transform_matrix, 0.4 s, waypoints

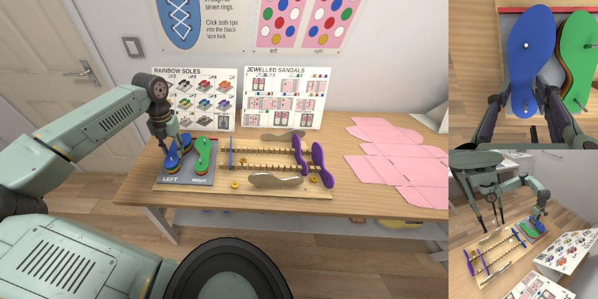R 635 224 82, 1 0 -100, -1 -100 0, 46. Base. Head 3 45. Camera 237 4 496, 71 4 -71, 5 -100 0
matrix: 1.000 -0.014 0.005 0.635 -0.014 -1.000 0.000 0.224 0.005 -0.001 -1.000 0.082; gripper: 0.046
base: 0.000 0.000 0.000
head: 0.051 0.785

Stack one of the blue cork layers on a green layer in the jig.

matrix: 1.000 -0.014 0.005 0.635 -0.014 -1.000 0.000 0.224 0.005 0.000 -1.000 0.071; gripper: 0.037
